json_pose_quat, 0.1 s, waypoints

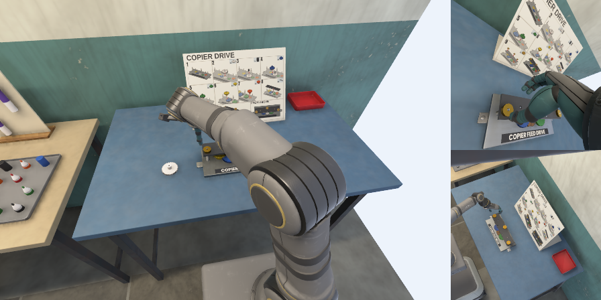R 511 133 126, 0 0 -100, 85 -52 0, 50, tips 13 7 105, 20 68 106, 5 71 105. Base. Head -9 47. Camera 18 146 574, 68 -11 -73, -16 -99 0
{"arm": {"position": [0.511, 0.133, 0.126], "rotation": [0.002, -0.873, -0.488, -0.001], "gripper": 0.050, "thumb": [0.013, 0.007, 0.105], "index": [0.020, 0.068, 0.106], "middle": [0.005, 0.071, 0.105]}, "base": [0.000, 0.000, 0.000], "head": [-0.161, 0.814]}

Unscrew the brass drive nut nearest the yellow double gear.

{"arm": {"position": [0.511, 0.133, 0.116], "rotation": [0.001, -0.954, -0.300, -0.001], "gripper": 0.041, "thumb": [0.013, 0.012, 0.105], "index": [0.020, 0.064, 0.106], "middle": [0.005, 0.066, 0.105]}, "head": [-0.164, 0.812]}
